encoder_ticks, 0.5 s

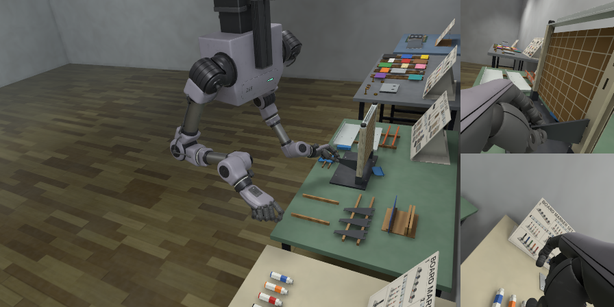R joints -31 8 132 -1 -48 0, 351 -303 296, 26 -11 -96, 96 11 25, 29, tips 15 16 109, 24 77 109, 5 44 74, -11 40 66, -27 37 60. L joints -39 8 74 -91 -53 -161, 177 438 121, 73 30 -62, 25 -95 -16, 0, tips 15 -40 123, 21 -53 125, 5 -51 125, -12 -43 56, -28 -40 51. Torso joints 642. Base. Camera 984 -988 1095, -66 58 -49, 70 71 -10
1690,2139,3548,2039,1496,2045,29,15,16,109,24,77,109,5,44,74,-11,40,66,-27,37,60,1606,2143,2885,1014,1446,218,0,15,-40,123,21,-53,125,5,-51,125,-12,-43,56,-28,-40,51,642,0,0,2048

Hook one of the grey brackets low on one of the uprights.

1691,2139,3548,2039,1496,2045,29,15,16,109,24,76,110,5,44,74,-12,40,66,-27,37,59,1616,2142,2865,1006,1448,229,0,19,-67,110,20,-37,117,5,-38,117,-12,-43,56,-27,-40,51,642,0,0,2048
